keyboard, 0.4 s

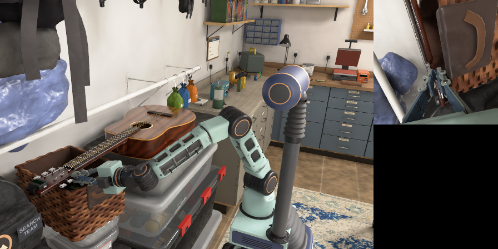R -363 575 982, -88 25 40, 23 97 -10, 9. Camera 1622, 1 35 94, 100 -3 0

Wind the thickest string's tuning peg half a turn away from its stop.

> r1 x3
